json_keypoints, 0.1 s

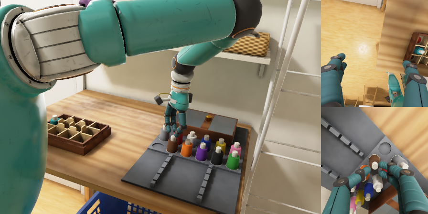R 464 -355 90, 2 2 -100, 76 64 3, 18, tips 0 -18 145, 12 17 147, -12 17 146. L 441 327 209, 0 0 -100, 0 -100 0, 126, tips 0 75 145, 12 -74 147, -12 -74 147. Base. Camera -318 -494 498, 90 22 -38, 27 -96 8
{"right": {"points": [461.4, -357.3, 210.2, 449.2, -366.8, 89.7, 478.2, -342.4, 90.9], "thumb": [0.0, -17.9, 145.0], "index": [11.5, 17.2, 146.6], "middle": [-11.5, 17.0, 146.3]}, "left": {"points": [441.2, 326.6, 329.4, 441.5, 254.0, 209.2, 441.3, 400.1, 209.7], "thumb": [0.0, 75.1, 145.4], "index": [11.5, -74.1, 146.5], "middle": [-11.5, -74.1, 146.5]}, "base": [0.0, 0.0, 0.000]}

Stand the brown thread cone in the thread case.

{"right": {"points": [461.4, -357.0, 206.9, 449.4, -366.5, 86.4, 478.2, -342.2, 87.5], "thumb": [0.0, -18.0, 145.0], "index": [11.5, 17.1, 146.6], "middle": [-11.5, 16.5, 146.2]}, "left": {"points": [441.2, 326.6, 329.6, 441.5, 254.0, 209.3, 441.4, 400.1, 209.8]}}
